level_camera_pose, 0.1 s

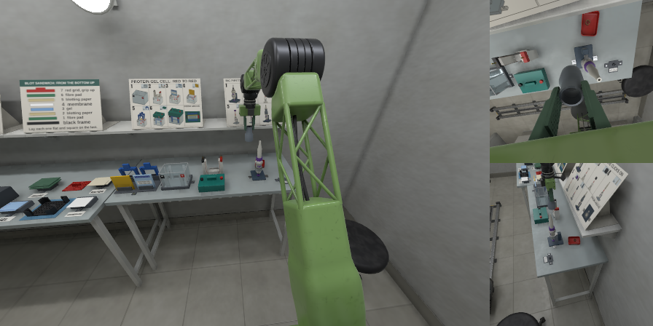R 25 323 909, -1 100 1, 98 1 18, 34. Base. Camera 1447, 0 52 86, 100 0 0
R506581477499600501598501518034 B500500500

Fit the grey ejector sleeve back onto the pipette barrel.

R516577475500600500599500514020
